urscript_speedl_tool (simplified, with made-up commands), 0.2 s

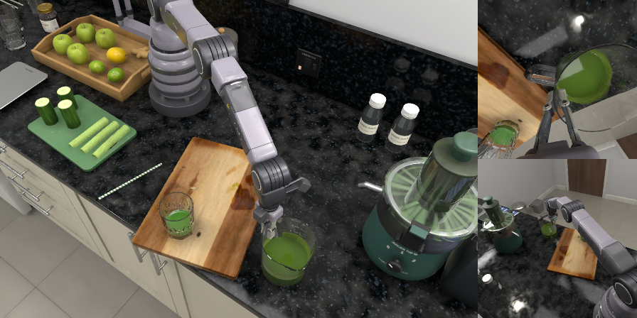R 67 783 448, 3 100 -3, 69 -4 -72, 4. Camera 883, 0 76 64, 100 0 0

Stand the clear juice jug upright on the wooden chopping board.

speedl(in_tool([0.002, -0.017, -0.075, 0.00, 0.00, 0.00]), a=5)
rq_move(255)
